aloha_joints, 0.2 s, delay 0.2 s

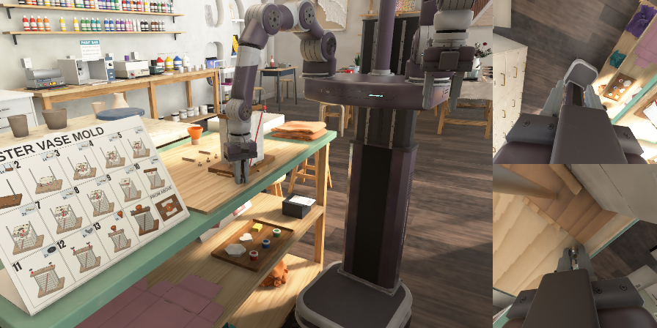R joints 4 53 29 81 -1 17 115, 461 -219 884, 0 -1 -100, -88 47 0, 16. L joints 20 -3 31 112 0 42 0, 340 290 1155, -1 -1 -100, 35 -94 0, 42. Torso joints 852. Base. Camera 1225 486 1307, -70 -63 -34, -66 75 -3
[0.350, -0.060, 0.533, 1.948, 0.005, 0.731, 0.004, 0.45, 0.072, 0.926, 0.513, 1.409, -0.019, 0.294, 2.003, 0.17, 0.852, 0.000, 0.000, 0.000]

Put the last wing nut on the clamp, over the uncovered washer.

[0.351, -0.061, 0.533, 1.948, 0.005, 0.731, 0.003, 0.45, 0.071, 0.853, 0.510, 1.457, -0.018, 0.322, 2.003, 0.10, 0.852, 0.000, 0.000, 0.000]
